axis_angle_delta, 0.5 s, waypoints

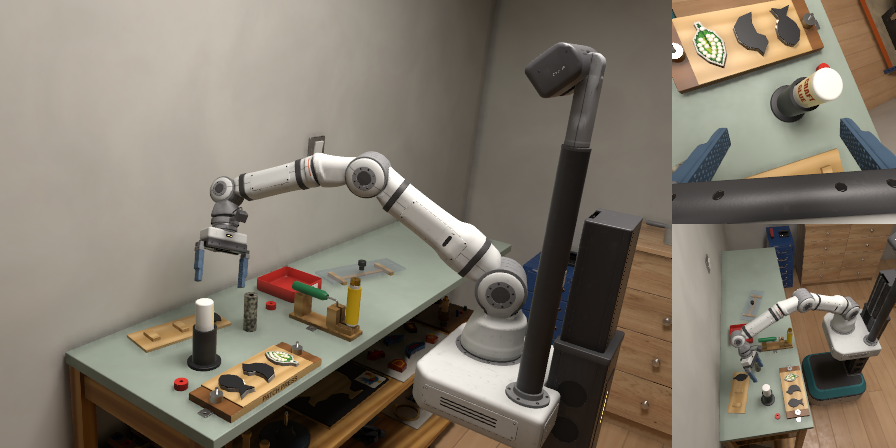R 646 315 978, -33 42 -84, 32 89 32, 110. Base. Camera -323 1311 1564, 52 -80 -29, -82 -56 8

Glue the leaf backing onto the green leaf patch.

position: 7.9 -5.2 -5.5; rotation: 0.22 0.43 -0.88 53.5
base: 0.0 0.0 0.0
